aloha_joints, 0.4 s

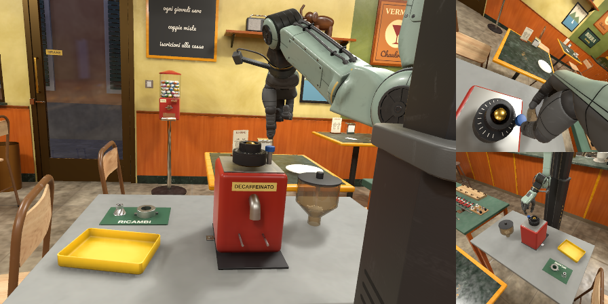R joints -34 -2 122 -24 -90 35, 483 194 311, 1 0 -100, 99 -12 1, 17, tips 19 30 149, 20 81 150, 8 52 90, -14 49 80. Torso joints 835. Camera -325 216 418, 97 11 -21, 12 -99 5
[-0.601, -0.039, 2.137, -0.414, -1.578, 0.611, 0.15, 0.019, 0.030, 0.149, 0.020, 0.081, 0.150, 0.008, 0.052, 0.090, -0.014, 0.049, 0.080, 0.835]

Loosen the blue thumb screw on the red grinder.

[-0.595, -0.041, 2.123, -0.407, -1.568, 0.613, 0.16, 0.020, 0.030, 0.148, 0.020, 0.082, 0.150, 0.008, 0.053, 0.090, -0.014, 0.049, 0.080, 0.835]
